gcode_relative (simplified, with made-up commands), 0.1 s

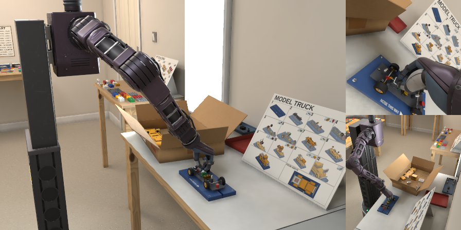R 391 -364 51, 0 0 -100, 100 0 0, 3, tips 12 31 105, 20 47 105, 5 46 105, -8 34 56, -18 33 50. Base. Camera -168 -1348 575, 40 87 -28, 91 -42 -1

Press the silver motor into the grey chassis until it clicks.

G91 G1 X-0.6 Y0.0 Z-1.8 A0.0 B0.0 C0.0 S3.2
